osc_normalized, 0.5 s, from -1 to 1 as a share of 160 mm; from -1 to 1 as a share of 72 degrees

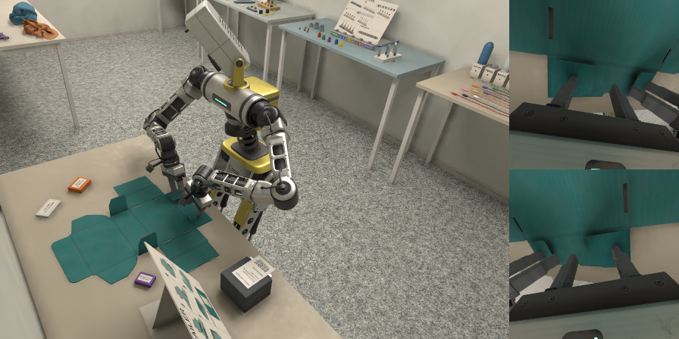R 333 24 31, 0 33 -94, 0 -94 -33, 60. L 333 139 31, 0 -33 -94, 0 -94 33, 59. Base. Camera 924 1091 1030, -55 -59 -58, -76 64 7

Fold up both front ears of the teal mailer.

[-0.001, -0.025, 0.198, 0.000, 0.000, 0.000, -0.09, -0.004, 0.029, 0.203, 0.000, 0.000, 0.000, -0.07, 0.000, 0.000, 0.000]
